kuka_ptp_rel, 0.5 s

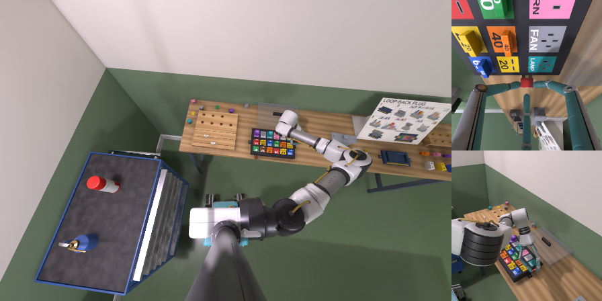R joints 79 62 -106 106 59 -94 88, 501 -508 57, -7 -53 -85, 80 -54 27, 28, tips 0 -22 199, 19 12 199, -15 9 198. Torso joints 452. Base. Camera 36 -11 1095, 36 0 -93, -1 -100 0

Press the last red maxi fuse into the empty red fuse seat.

PTP_REL {A1 0.47, A2 5.12, A3 4.81, A4 0.17, A5 8.68, A6 7.05, A7 -7.61}
GRIP(13.6)
